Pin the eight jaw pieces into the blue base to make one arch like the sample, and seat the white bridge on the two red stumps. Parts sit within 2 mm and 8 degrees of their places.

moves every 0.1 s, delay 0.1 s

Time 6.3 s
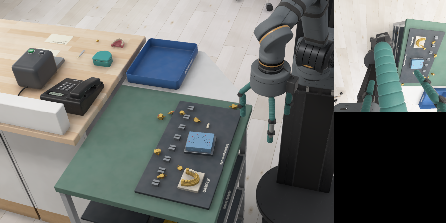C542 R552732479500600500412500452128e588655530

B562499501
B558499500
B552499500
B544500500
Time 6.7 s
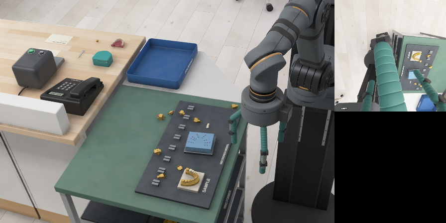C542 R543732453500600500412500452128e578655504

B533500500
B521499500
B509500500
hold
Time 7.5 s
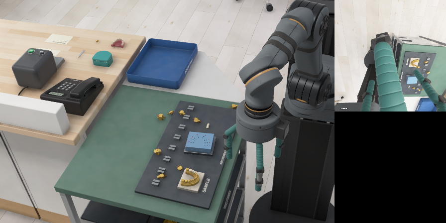C542 R539732441500600500412500452128e573655489

hold
hold
hold
hold
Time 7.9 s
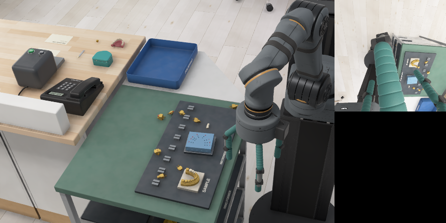C542 R539732441500600500412500452128e573655489

R500501500
R500505500e500505500
R500511500e500512500
R500516500e500517500
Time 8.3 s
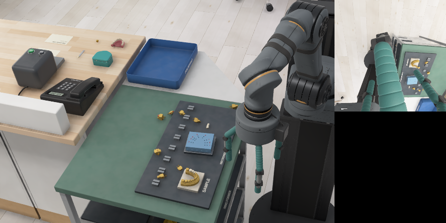C542 R539734441500600500412500452128e573656489

R500521500e500519500
R500526500e500520500
R500523500e500520500
R500520500e500520500
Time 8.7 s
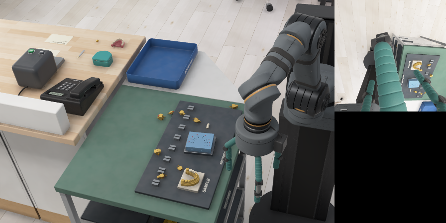C542 R539744441500600500412500452128e573664489

R500519500e500520500
R500520500e500520500
R500520500e500520500
R500521500e500520500
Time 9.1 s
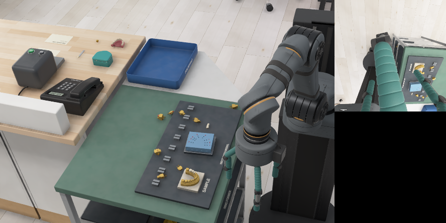C542 R539753441500600500412500452128e573673489

R500519500e500520500
R500519500e500520500
R500520500e500520500
R500521500e500520500
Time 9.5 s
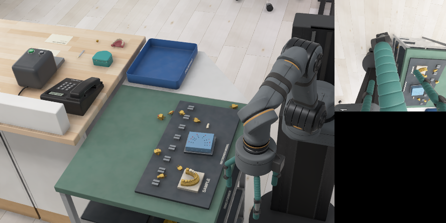C542 R539761441500600500412500452128e573682489

R500519500e500520500
R500519500e500520500
R500520500e500520500
R500519500e500520500
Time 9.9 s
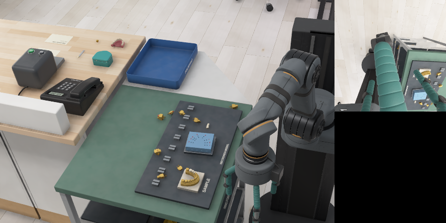C542 R539770441500600500412500452128e573691489

R500515500e500520501
R500509500e500515501
hold
hold
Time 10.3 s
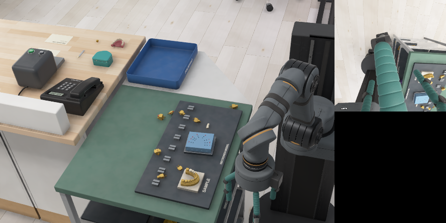C542 R539776441500600500412500452128e573699489

hold
hold
hold
R497501511500505500460
R492501524501512501460
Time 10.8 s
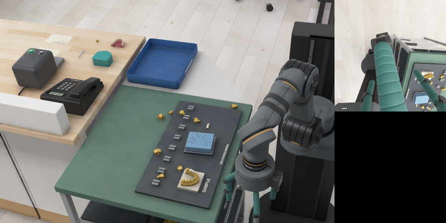C542 R539776441500600500412500452128e573699489

R486503538501518501460
R483506548502523502460
R482507552502525502460
R483507553502526502460
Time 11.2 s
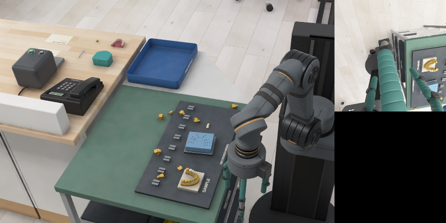C542 R533777457498600502403499477103e575697498

R482508553502526502460
R482508553502525502460
R482508552502525503460
R482508553502526503461
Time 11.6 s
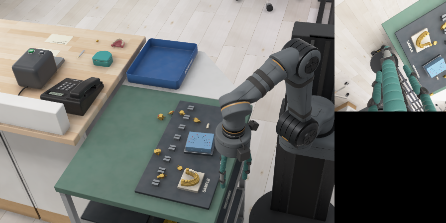C542 R526781480496600504401496516067e577695508

R482507553502526503500
R481507553502526503500
R482508553501525504500
R482508553501525504500
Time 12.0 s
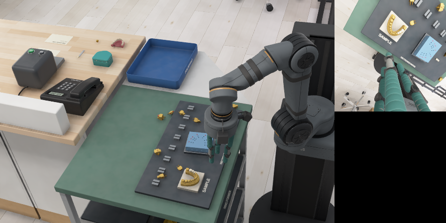C542 R518784504494600508416491553031e577695514

R482507552501525504500
R481507552501525504500
R481508553501526505500
R482508553501526505500
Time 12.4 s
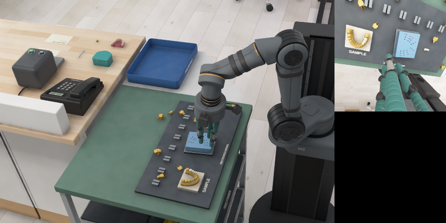C542 R511788527492599510443487581028e572695519

R482507552501525505500
R481507552501525506500
R481507552500525506500
R481507552500525506500
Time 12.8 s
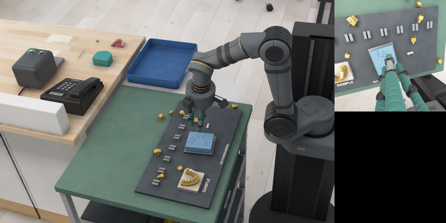C542 R503791551490598514480484597028e563696526

R481508553500525506500
R481508553500525506500
R481507552499525507500
R483508549499523507500
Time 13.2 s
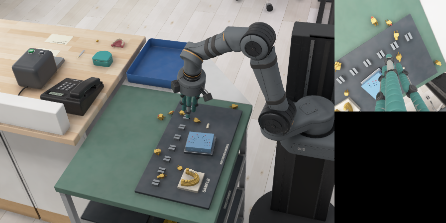C542 R495795574489598517520485597028e551698537

R488509534500515505500
R492510516501507503500
R496506505
hold
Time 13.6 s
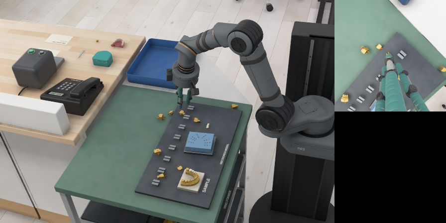C542 R490799590487597519544488589028e545701546

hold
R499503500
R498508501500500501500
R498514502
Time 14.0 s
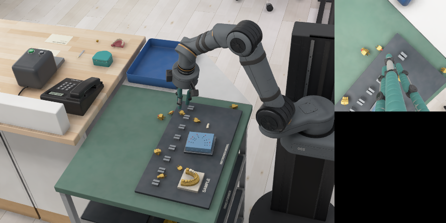C542 R490800590486597520544488589028e544702547

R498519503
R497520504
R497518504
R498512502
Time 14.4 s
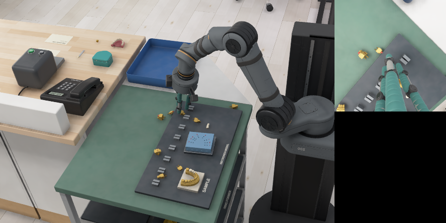C542 R489807591486597520544488589028e541704549

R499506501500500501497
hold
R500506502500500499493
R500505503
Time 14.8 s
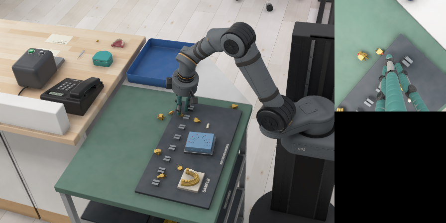C542 R488810591485597519544489589025e540705550

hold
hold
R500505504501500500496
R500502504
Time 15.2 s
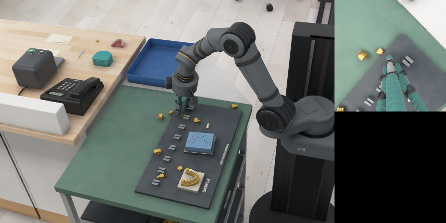C542 R488810591485597519544490589020e539705550

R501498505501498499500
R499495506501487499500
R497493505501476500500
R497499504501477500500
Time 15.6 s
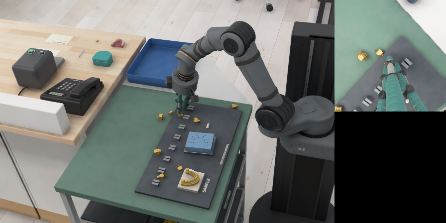C542 R488809593484597518536489593017e540704551

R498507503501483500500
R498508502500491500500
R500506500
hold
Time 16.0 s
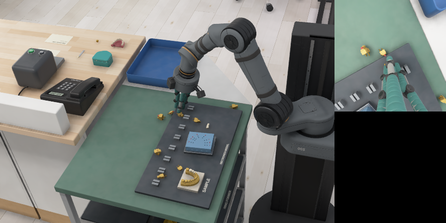C542 R487809594479597514511488599016e541704555

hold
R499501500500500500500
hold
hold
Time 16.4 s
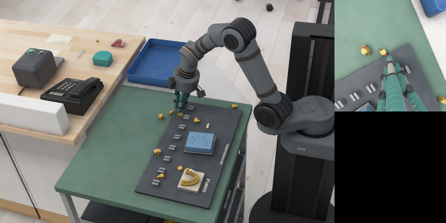C542 R487809594479597513510489599016e541704555

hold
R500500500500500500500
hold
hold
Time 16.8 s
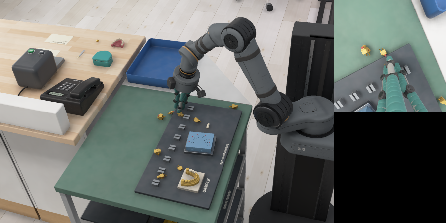C542 R487809594479597513509489599017e541704555

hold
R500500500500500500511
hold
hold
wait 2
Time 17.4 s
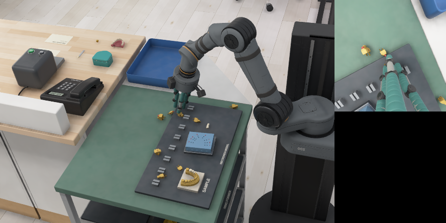C542 R487809594479597513509489599027e541704555

R500499500500499499500
R501495500501496499500
R503492499503485497500
R505491498505469494503
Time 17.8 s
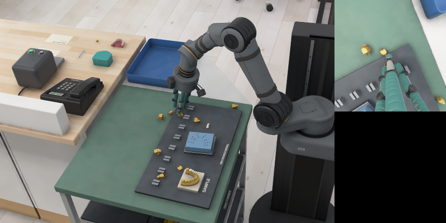C542 R487808594479597513507488599027e541703555

R505493497505459492500
R505495497505456492500
R506497497505456493500
R506497497504456493500
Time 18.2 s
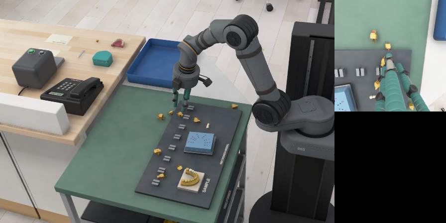C542 R489805593483598510452483586031e543702556

R504500498503464495500
R502505499502476497500
R501506499501487498500
hold
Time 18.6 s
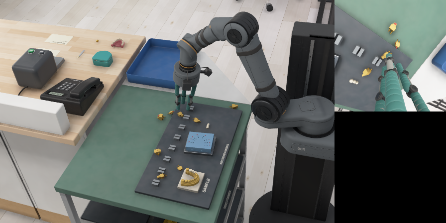C542 R491805592486599507414484548030e543701559

hold
hold
hold
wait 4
R499498499502493500500
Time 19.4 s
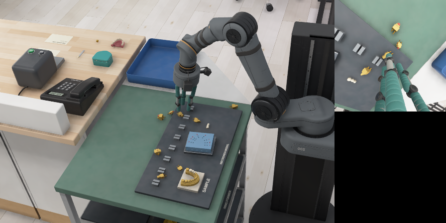C542 R491806592487599506412485544031e543701559

R497496498504485500500
R496496496507476500500
R496497495510468499500
R495498495511465498500
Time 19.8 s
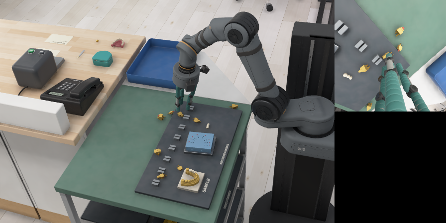C542 R490805591485598509404483523031e544701558

R494500495511467498500
R495503497508477498500
R497505499504487499500
R499504500
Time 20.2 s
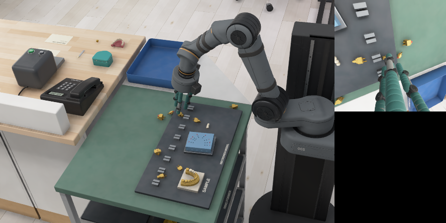C542 R488805589482597517404486475031e544700554

R500502500500499500500
R500500500
hold
R499500501
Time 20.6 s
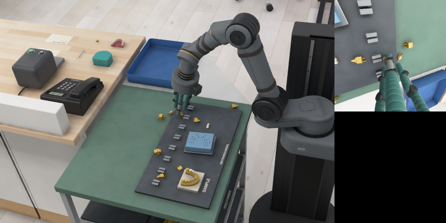C542 R487806589481597517405487470030e544700555

R499503501
R498507501500500499500
R498512502
R497514503
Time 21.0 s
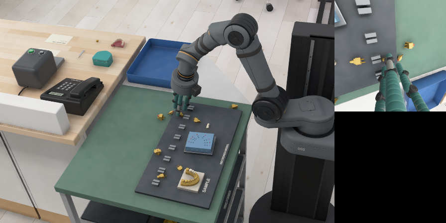C542 R487808589482597517405488471031e543701556

R498510502
R499504501500500500494
R500501500
R500501500
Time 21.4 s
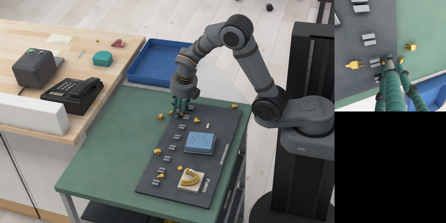C542 R486812590483597517405488471028e539702557

hold
R500500500500500500495
hold
R500499500500499500495
